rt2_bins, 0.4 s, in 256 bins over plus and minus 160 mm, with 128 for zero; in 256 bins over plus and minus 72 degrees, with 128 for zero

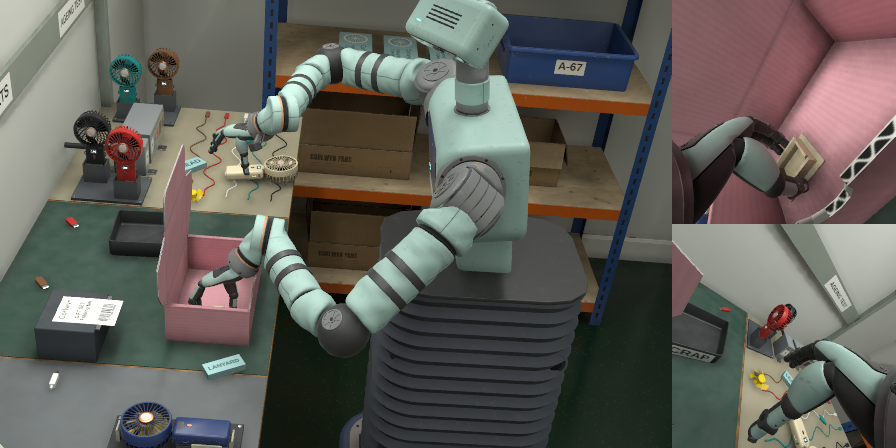R 530 -210 172, 17 -11 -98, 82 -53 21, 81, tips 13 -10 103, 18 89 104, 3 90 105. L 516 151 22, 0 21 -98, -100 1 0, 44, tips 13 -10 105, 18 -67 105, 3 -67 105. Base. Camera 331 1597 1162, -2 -85 -53, -100 -2 7

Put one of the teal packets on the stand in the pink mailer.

0 128 128 128 128 128 128 0 128 128 128 128 128 128 128 128 128 128 128 128 128 128 128 93 128 128 128 128 127 128 128 127 128 128 128 128
